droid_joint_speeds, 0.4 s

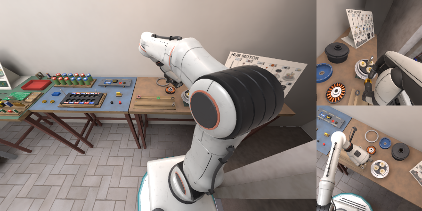R joints -13 3 98 -72 111 98, 547 -47 996, 23 -8 -97, -38 -92 -1, 4, tips 24 48 155, 25 83 157, 9 64 89, -15 60 80, -31 60 72. Torso joints 352. Base. Head -9 49. Camera 18 145 1415, 65 -10 -75, -15 -99 0

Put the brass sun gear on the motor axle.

[0.46, -0.25, 0.04, 0.01, -0.16, -0.41, 1.00, 0.000, 0.000, 0.000, 0.000, 0.000, 0.000, 0.000, 0.000, 0.000, 0.000, 0.000, 0.000, 0.000, 0.000, 0.000, 0.000, 0.000, 0.000, 0.000, 0.00, 0.00]
